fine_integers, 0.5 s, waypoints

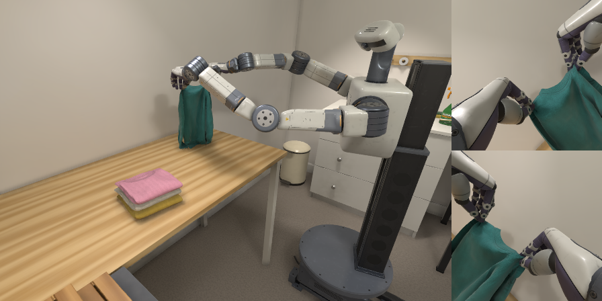R 783 3 1091, 56 2 -83, 82 3 56, 0, tips 16 40 125, 22 53 126, 2 47 126, -13 47 122, -28 49 109. L 829 149 1091, 45 -34 -83, -65 51 -56, 0, tips 16 -47 123, 23 -50 126, 8 -50 126, -12 -47 122, -28 -49 109. Base. Camera 207 1147 1315, 34 -84 -42, -92 -38 1
78260,311,109144,18448,19228,5954,0,1563,4035,12491,2202,5309,12650,210,4741,12553,-1251,4702,12194,-2804,4939,10945,82929,14851,109075,-12240,24919,-7671,0,1593,-4651,12267,2290,-4991,12557,758,-4965,12561,-1232,-4729,12174,-2808,-4932,10938,0,0,0

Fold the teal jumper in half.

74551,2228,103597,18448,19234,5960,0,1977,7761,10511,1886,2987,11610,502,3790,12027,-1251,4788,12196,-2784,5013,10940,79124,16774,103495,-12244,24932,-7685,0,1982,-7442,10579,1870,-3012,11531,466,-3953,12036,-1233,-4732,12177,-2789,-4985,10935,0,1,4
